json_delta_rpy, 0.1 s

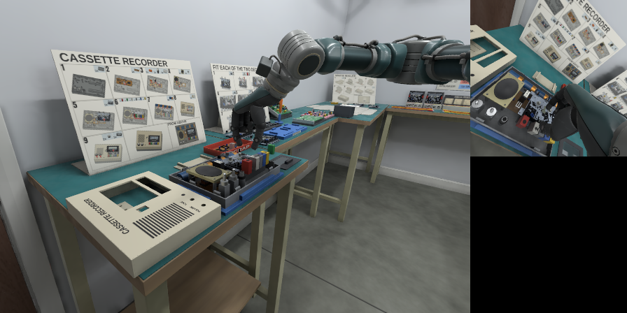R 514 -140 97, 0 1 -100, 100 8 0, 15, tips 15 25 124, 15 68 125, 6 43 74, -10 40 66, -22 39 60. Base. Camera 180 279 253, 62 -70 -34, -74 -67 3

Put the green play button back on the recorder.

{"arm": {"position": {"x": 1.7, "y": -5.4, "z": -0.2}}}
